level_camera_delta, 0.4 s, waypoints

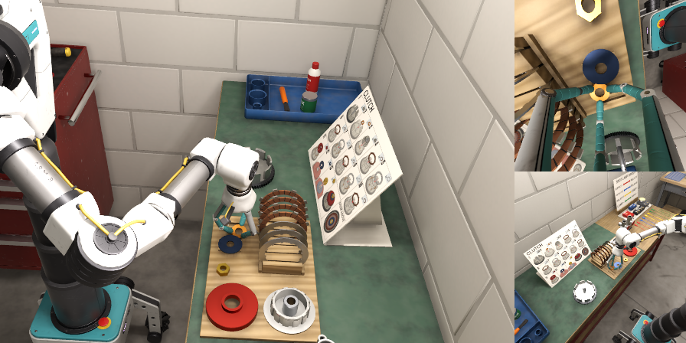R 11 949 886, 3 97 24, -63 -17 76, 29, tips 0 -21 198, 18 10 199, -18 10 199. Base. Camera 977, 4 64 77, 100 -7 0

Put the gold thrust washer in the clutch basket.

R500493502500500500485t500509497i487492495m514492495 B500500500
